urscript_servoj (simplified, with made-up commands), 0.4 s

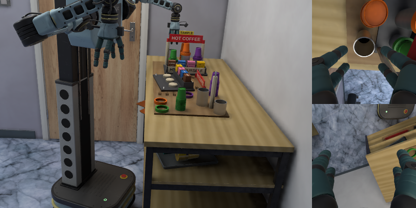R joints -47 80 73 124 99 -115 -63, 318 -410 309, 0 0 -100, 0 100 0, 112, tips 19 -66 131, 19 66 131, -19 66 131, -19 -66 131. L joints 54 114 -76 80 -72 73 -100, 229 688 173, 0 -1 -100, 43 -90 1, 56, tips 19 37 131, 19 -36 131, -19 -36 131, -19 36 131. Torso joints 778. Base. Camera 857 -1428 619, -30 87 -39, 94 35 6
right: servoj([-0.8164, 1.4002, 1.2737, 2.1604, 1.7308, -2.0079, -1.0943])
right: rq_move(0)
right: set_thumb([0.019, -0.066, 0.131])
right: set_index([0.019, 0.066, 0.131])
right: set_middle([-0.019, 0.066, 0.131])
right: set_ring([-0.019, -0.066, 0.131])
left: servoj([0.9360, 1.9944, -1.3327, 1.3943, -1.2481, 1.2802, -1.7390])
left: rq_move(126)
left: set_thumb([0.019, 0.037, 0.131])
left: set_index([0.019, -0.036, 0.131])
left: set_middle([-0.019, -0.036, 0.131])
left: set_ring([-0.019, 0.036, 0.131])
set_torso([0.778])
set_base([0.000, 0.000, 0.0000])

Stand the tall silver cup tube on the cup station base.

left: servoj([0.9270, 1.9678, -1.3977, 1.3900, -1.2381, 1.2022, -1.7411])
left: rq_move(124)
left: set_index([0.019, -0.037, 0.131])
left: set_middle([-0.019, -0.037, 0.131])
left: set_ring([-0.019, 0.037, 0.131])
set_base([0.000, 0.000, -0.0001])
